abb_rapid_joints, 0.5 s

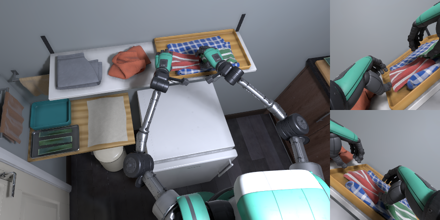R joints 80 22 -62 76 34 -49 44, 695 -8 512, 53 23 -81, 79 20 58, 34, tips 15 22 124, 21 71 126, 4 71 125, -12 72 121, -28 74 109. L joints 67 30 -40 78 43 -48 19, 707 139 506, 54 -24 -81, -79 20 -58, 34, tips 15 -22 124, 21 -71 125, 4 -71 125, -13 -72 122, -27 -74 109. Torso joints 456. Base. Camera 18 328 1360, 45 -12 -88, -19 -98 4
T_ROB_R: MoveAbsJ [80.0,21.7,-61.9,76.3,34.0,-48.9,44.0], vmax, fine, tool0;
T_ROB_R: g_MoveTo 34.3;
T_ROB_R: Set_thumb [15.0,22.1,124.4];
T_ROB_R: Set_index [21.2,71.4,125.8];
T_ROB_R: Set_middle [4.3,71.4,125.3];
T_ROB_R: Set_ring [-12.2,72.0,121.5];
T_ROB_R: Set_little [-28.0,73.7,109.1];
T_ROB_L: MoveAbsJ [67.0,29.9,-40.4,78.5,43.3,-48.3,19.3], vmax, fine, tool0;
T_ROB_L: g_MoveTo 34.4;
T_ROB_L: Set_thumb [15.0,-21.8,124.0];
T_ROB_L: Set_index [21.1,-71.0,125.2];
T_ROB_L: Set_middle [3.8,-71.3,125.2];
T_ROB_L: Set_ring [-12.6,-71.7,121.9];
T_ROB_L: Set_little [-27.5,-74.2,109.0];
Set_torso [455.7];
Set_base [0.0,0.0,0.0];

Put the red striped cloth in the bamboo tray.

T_ROB_R: MoveAbsJ [81.9,23.8,-60.1,80.1,36.5,-53.0,43.9], vmax, fine, tool0;
T_ROB_R: g_MoveTo 34.2;
T_ROB_R: Set_thumb [14.7,21.8,124.3];
T_ROB_R: Set_index [21.2,72.1,125.7];
T_ROB_R: Set_middle [4.3,71.0,125.2];
T_ROB_R: Set_ring [-12.2,71.5,121.1];
T_ROB_R: Set_little [-27.9,73.7,109.0];
T_ROB_L: MoveAbsJ [69.4,33.3,-39.7,82.3,46.0,-52.7,21.2], vmax, fine, tool0;
T_ROB_L: g_MoveTo 34.8;
T_ROB_L: Set_thumb [14.9,-22.4,124.5];
T_ROB_L: Set_index [21.0,-71.4,125.4];
T_ROB_L: Set_middle [3.8,-71.4,125.1];
T_ROB_L: Set_ring [-12.6,-71.9,121.9];
T_ROB_L: Set_little [-27.4,-74.2,109.0];
Set_torso [456.9];
Set_base [0.0,0.1,0.0];
